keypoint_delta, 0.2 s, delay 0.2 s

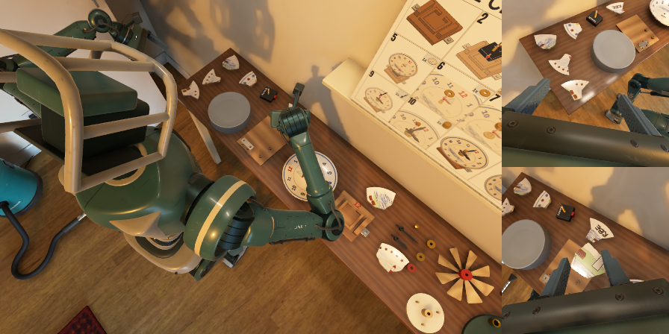R 72 732 464, 1 80 60, 100 1 -2, 51. L -365 702 701, 64 77 -3, -6 1 -100, 110. Base. Camera 906, -6 93 37, 100 6 0

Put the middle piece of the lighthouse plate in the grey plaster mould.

R402507561497498497487498505 L500500500 B500500500
